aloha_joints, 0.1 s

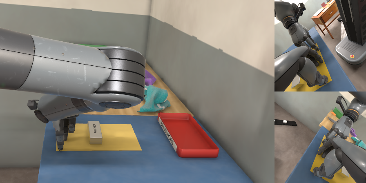R joints 82 25 -103 110 40 -34 53, 373 190 16, 1 1 -100, 24 97 1, 41, tips 16 17 123, 26 75 125, 6 74 125, -13 40 66. L joints -2 62 -5 114 97 -87 -76, 403 312 16, 0 1 -100, 16 99 1, 42, tips 17 -17 124, 26 -75 125, 6 -75 124, -13 -40 67. Torso joints 624. Camera 183 -753 494, 39 87 -30, 92 -38 10
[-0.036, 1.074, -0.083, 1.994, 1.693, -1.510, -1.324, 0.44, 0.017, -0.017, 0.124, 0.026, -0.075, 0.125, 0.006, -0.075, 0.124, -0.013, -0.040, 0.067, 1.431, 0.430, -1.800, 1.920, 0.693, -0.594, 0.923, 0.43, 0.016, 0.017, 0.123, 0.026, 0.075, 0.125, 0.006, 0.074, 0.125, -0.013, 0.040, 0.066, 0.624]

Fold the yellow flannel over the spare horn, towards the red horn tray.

[-0.028, 1.064, -0.100, 1.973, 1.690, -1.511, -1.336, 0.25, 0.016, -0.022, 0.124, 0.026, -0.070, 0.125, 0.006, -0.070, 0.124, -0.013, -0.039, 0.067, 1.416, 0.416, -1.805, 1.894, 0.686, -0.583, 0.919, 0.27, 0.017, 0.022, 0.123, 0.026, 0.070, 0.125, 0.006, 0.069, 0.125, -0.013, 0.041, 0.066, 0.623]
